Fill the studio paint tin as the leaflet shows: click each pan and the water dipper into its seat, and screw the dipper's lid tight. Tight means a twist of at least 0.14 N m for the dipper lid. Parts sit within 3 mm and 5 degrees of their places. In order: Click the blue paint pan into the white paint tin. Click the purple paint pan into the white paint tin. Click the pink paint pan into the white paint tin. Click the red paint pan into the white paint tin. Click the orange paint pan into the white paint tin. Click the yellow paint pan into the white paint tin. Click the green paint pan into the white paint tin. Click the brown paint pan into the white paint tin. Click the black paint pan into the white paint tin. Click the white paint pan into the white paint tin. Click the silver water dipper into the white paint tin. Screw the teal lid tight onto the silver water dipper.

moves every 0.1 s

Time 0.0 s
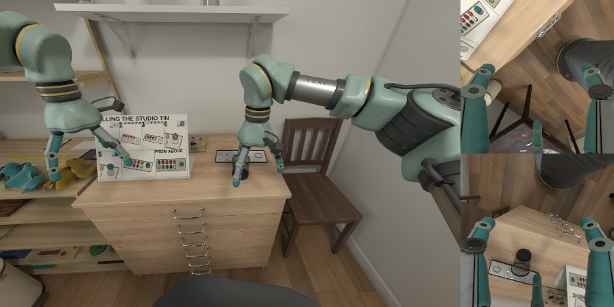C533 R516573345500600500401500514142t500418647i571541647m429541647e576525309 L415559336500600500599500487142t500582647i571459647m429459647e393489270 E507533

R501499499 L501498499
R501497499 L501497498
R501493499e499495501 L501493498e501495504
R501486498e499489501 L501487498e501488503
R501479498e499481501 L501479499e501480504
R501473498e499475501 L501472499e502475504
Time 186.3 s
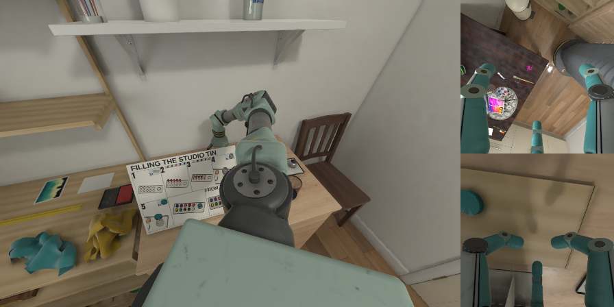C542 R483658422499600501599502488047t500468633i527516633m473516633e522562376 L382556164500600500527500596142t500582647i571459647m429459647e444487132 E426542

R429499504
R432502504501497500500
R438505504
R452511502501498500500
R467513501
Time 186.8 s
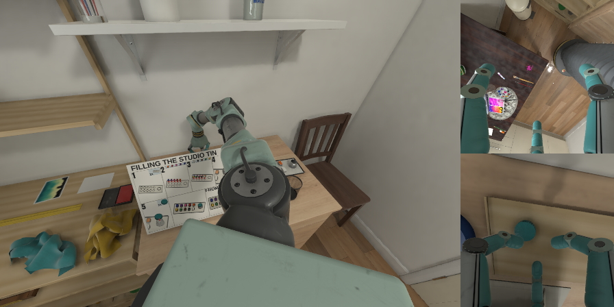C542 R456660424499600501600501491047t500468633i527516633m473516633e496568375 L382556164500600500527500596142t500582647i571459647m429459647e445487132 E426542

R483512500
R493507499
R499502499
hold
R501498499501500500500
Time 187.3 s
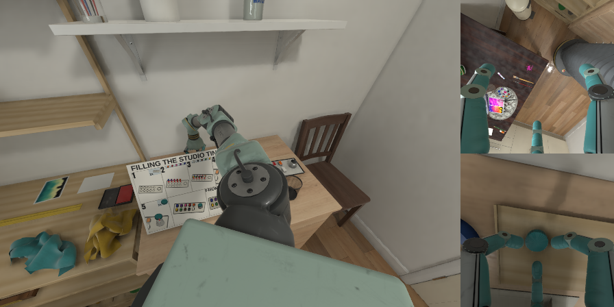C542 R452664425499600502600501492047t500468633i527516633m473516633e490573373 L382556164500600500527500596142t500582647i571459647m429459647e445487132 E426542

hold
hold
hold
R501504498
R500510499
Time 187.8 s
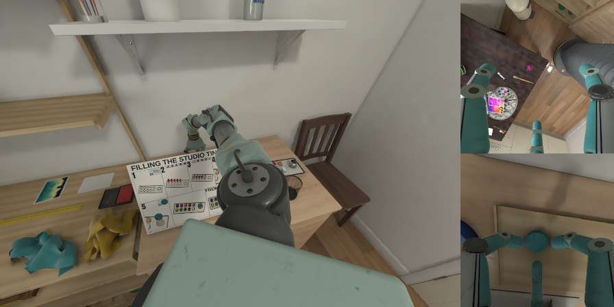C542 R452665425499600502600501492047t500468633i527516633m473516633e490573373 L382556164500600500527500596142t500582647i571459647m429459647e445487132 E426542

R500515499
R500515499
R500510498
hold
R501500498
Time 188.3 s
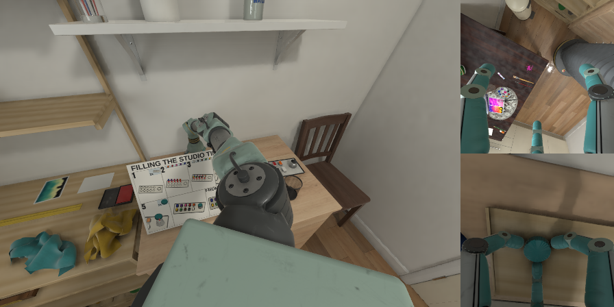C542 R451670425499600502600501492047t500468633i527516633m473516633e486578371 L382556164500600500528500596142t500582647i571459647m429459647e445487132 E426542

hold
hold
hold
hold
R501497498
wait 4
R501498498t500504500i496497500m504498500
